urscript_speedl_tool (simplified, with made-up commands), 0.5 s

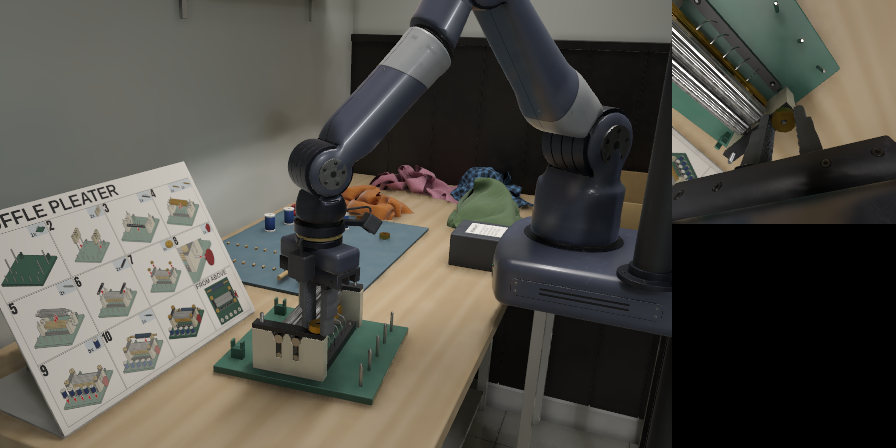R -17 406 805, 0 100 0, 74 0 -68, 26. Base. Camera 510, 1 31 95, 100 -2 0

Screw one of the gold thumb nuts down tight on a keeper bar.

speedl(in_tool([0.000, 0.000, 0.000, -0.01, 0.01, -2.12]), a=5)
rq_move(161)
set_base([0.000, 0.000, 0.000])
